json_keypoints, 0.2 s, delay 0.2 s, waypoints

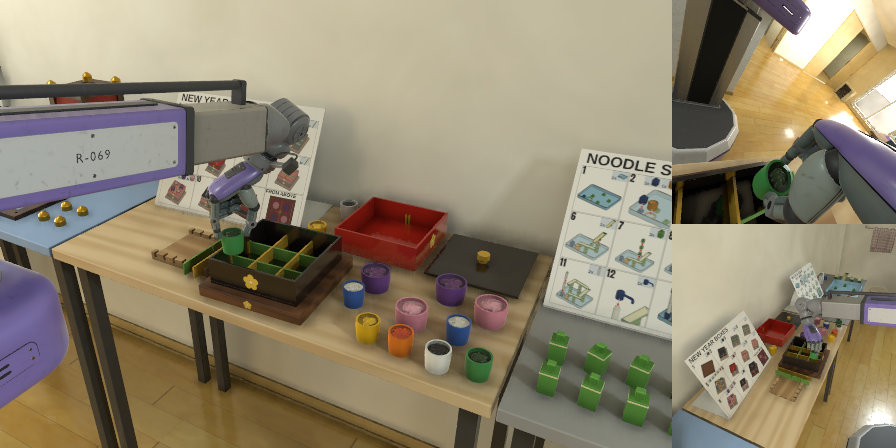R 571 19 127, -3 3 -100, -73 68 5, 18, tips 15 19 122, 15 71 123, 7 33 73, -8 29 66, -17 31 58. Base. Camera -168 -598 619, 79 42 -45, 47 -88 0
{"arm": {"points": [574.4, 14.8, 246.6, 584.4, 6.0, 125.9, 556.9, 31.6, 127.6], "thumb": [15.1, 19.2, 121.6], "index": [15.0, 71.0, 122.8], "middle": [6.8, 32.7, 73.1], "ring": [-7.8, 28.6, 66.3], "little": [-16.9, 30.9, 58.4]}, "base": [0.0, 0.0, 0.000]}

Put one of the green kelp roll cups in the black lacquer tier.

{"arm": {"points": [573.3, 15.9, 246.6, 578.4, 12.6, 126.1, 561.0, 28.6, 127.3], "thumb": [15.1, 25.4, 120.6], "index": [16.0, 66.1, 121.8], "middle": [6.8, 33.3, 73.8], "ring": [-7.9, 29.0, 64.2], "little": [-16.8, 30.9, 60.1]}, "base": [0.0, 0.3, 0.000]}
